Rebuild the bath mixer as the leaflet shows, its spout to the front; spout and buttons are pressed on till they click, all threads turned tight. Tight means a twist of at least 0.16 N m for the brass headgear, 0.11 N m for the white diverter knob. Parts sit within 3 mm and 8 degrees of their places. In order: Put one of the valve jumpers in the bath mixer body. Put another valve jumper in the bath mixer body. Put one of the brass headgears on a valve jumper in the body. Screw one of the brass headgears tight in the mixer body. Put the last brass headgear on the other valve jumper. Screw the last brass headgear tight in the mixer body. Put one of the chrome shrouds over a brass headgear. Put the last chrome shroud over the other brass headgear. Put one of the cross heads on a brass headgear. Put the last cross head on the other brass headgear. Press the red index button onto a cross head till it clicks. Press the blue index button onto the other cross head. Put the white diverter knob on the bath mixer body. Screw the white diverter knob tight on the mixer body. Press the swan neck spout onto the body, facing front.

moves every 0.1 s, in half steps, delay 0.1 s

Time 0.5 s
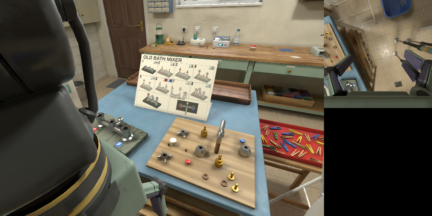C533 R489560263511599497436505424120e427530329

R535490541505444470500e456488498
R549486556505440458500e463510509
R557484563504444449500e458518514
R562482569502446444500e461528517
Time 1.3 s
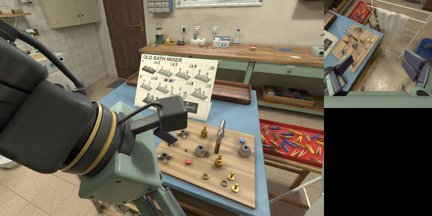C533 R511554288564572526523514404120e410537333

R524492525483472467500
R512496514487482481500
R506498506493490489500
hold
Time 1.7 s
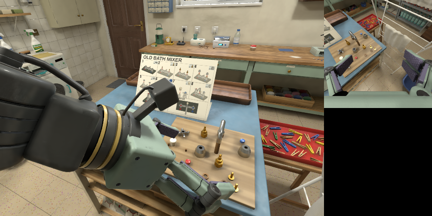C533 R514552292571564530539500408120e408539333

R500500500
hold
hold
B503498503
B512492512
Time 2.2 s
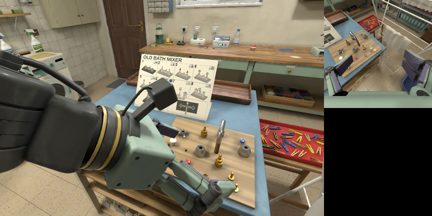C533 R514552292572563531539500408120e408539334

B525484525
B537477536
B545473544
B550470549
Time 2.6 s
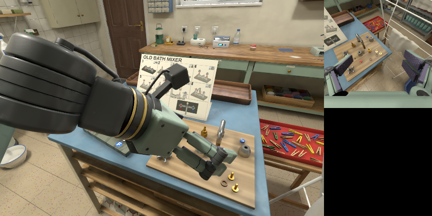C533 R521552310568563537548500412120e411539341

B552469551
B549470548
B543474543
B535479535
